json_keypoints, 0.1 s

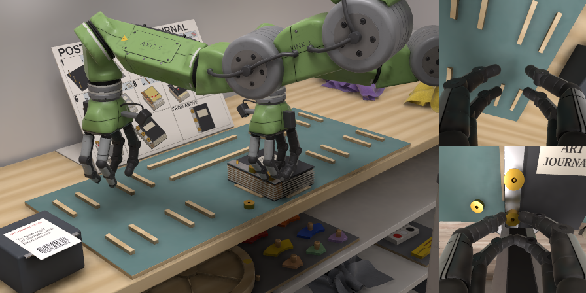R 329 46 65, -12 0 -99, 4 -100 0, 14, tips 18 -15 147, 18 15 145, -18 6 143, -18 -4 143. L 481 329 110, 0 0 -100, -32 95 0, 32, tips 18 24 147, 18 -24 146, -18 -24 147, -18 24 146. Base. Camera -495 939 626, 69 -62 -38, -67 -74 -2
{"right": {"points": [343.2, 46.6, 184.1, 328.7, 62.9, 64.9, 330.0, 29.3, 64.9], "thumb": [17.6, -14.8, 146.5], "index": [18.4, 14.8, 145.2], "middle": [-18.4, 6.2, 143.1], "ring": [-18.4, -3.7, 142.8]}, "left": {"points": [480.7, 329.6, 229.5, 472.7, 354.3, 109.5, 489.7, 304.6, 109.6], "thumb": [18.5, 24.1, 146.7], "index": [18.4, -24.4, 146.2], "middle": [-18.4, -23.8, 146.7], "ring": [-18.4, 23.8, 146.4]}, "base": [0.0, 0.0, 0.000]}

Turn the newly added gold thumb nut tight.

{"right": {"points": [342.7, 46.7, 180.5, 330.5, 59.8, 61.4, 325.9, 40.3, 61.4], "thumb": [18.2, 10.1, 133.8], "index": [18.4, -19.2, 126.7], "middle": [-18.4, -17.8, 128.4], "ring": [-18.4, 20.1, 127.7]}, "left": {"points": [480.7, 329.6, 229.6, 472.8, 354.3, 109.5, 489.8, 304.6, 109.6], "thumb": [18.5, 23.3, 146.6], "index": [18.4, -25.0, 147.0], "middle": [-18.4, -23.5, 146.8], "ring": [-18.4, 23.1, 146.3]}, "base": [0.0, -0.2, 0.000]}
